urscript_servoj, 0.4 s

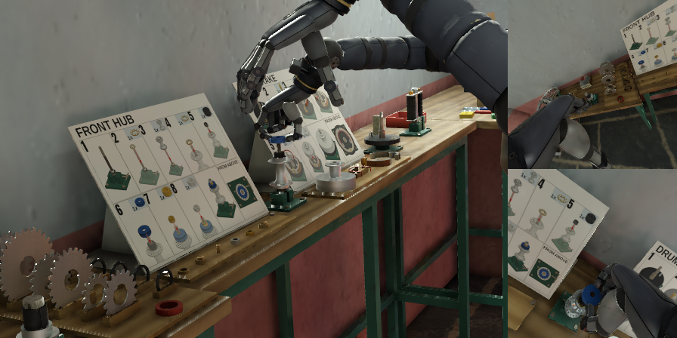R joints 84 70 -79 110 -122 73 -111, 564 -350 994, 5 11 -99, 92 -39 0, 20, tips 17 23 106, 17 70 108, 7 45 64, -10 41 58, -22 41 52. L joints 99 73 -57 113 85 -98 37, 465 353 1190, 0 0 -100, -100 0 0, 96, tips 15 12 123, 21 -106 124, 4 -106 125, -13 -107 122, -28 -104 102. Torso joints 669. Base. Camera 362 1483 1353, 14 -97 -22, -99 -13 -7
servoj([1.4598, 1.2158, -1.3872, 1.9205, -2.1263, 1.2801, -1.9379]) # right
rq_move(203) # right
set_thumb([0.017, 0.023, 0.106]) # right
set_index([0.017, 0.070, 0.108]) # right
set_middle([0.007, 0.045, 0.064]) # right
set_ring([-0.010, 0.041, 0.058]) # right
set_little([-0.022, 0.041, 0.052]) # right
servoj([1.7227, 1.2773, -1.0006, 1.9657, 1.4790, -1.7099, 0.6427]) # left
rq_move(0) # left
set_thumb([0.015, 0.012, 0.123]) # left
set_index([0.021, -0.106, 0.124]) # left
set_middle([0.004, -0.106, 0.125]) # left
set_ring([-0.013, -0.107, 0.122]) # left
set_little([-0.028, -0.104, 0.102]) # left
set_torso([0.669])
set_base([0.000, 0.000, 0.0000])

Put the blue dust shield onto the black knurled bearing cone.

servoj([1.4219, 1.2160, -1.4033, 1.9224, -2.1639, 1.2431, -1.9131]) # right
rq_move(242) # right
set_thumb([0.017, 0.026, 0.105]) # right
set_index([0.017, 0.065, 0.106]) # right
set_ring([-0.011, 0.041, 0.058]) # right
set_little([-0.021, 0.040, 0.053]) # right
set_base([0.000, 0.000, 0.0001])
